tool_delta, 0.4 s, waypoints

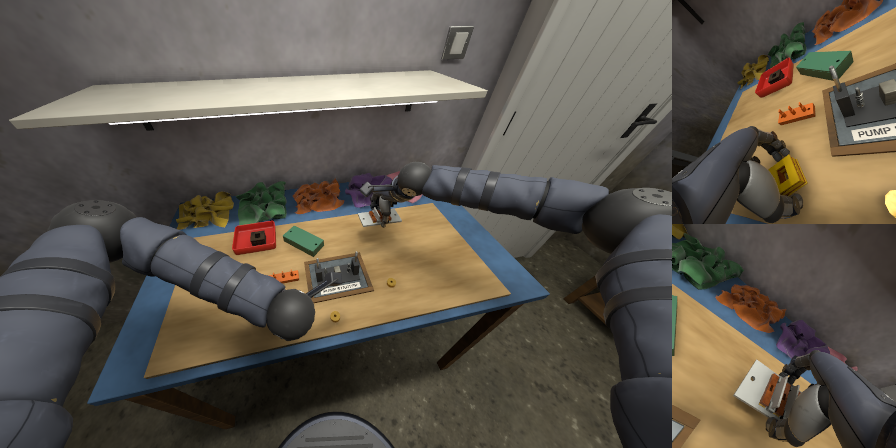R 135 456 520, 0 100 1, -20 -1 98, 53, tips 15 13 124, 23 81 125, 7 81 126, -10 43 56, -22 41 51. L -125 532 244, 0 100 -1, 65 0 -76, 53, tips 15 -12 124, 24 -80 125, 7 -81 126, -10 -40 66, -21 -39 60. Base. Head -2 43. Camera 567, 0 69 73, 100 0 0

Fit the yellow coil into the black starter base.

R500500499500500500485t502522496i499488498m500490498r500500500l500500500 L501500500500500498490t500495500i500505500m500505500r500499499l501500500 B500500500
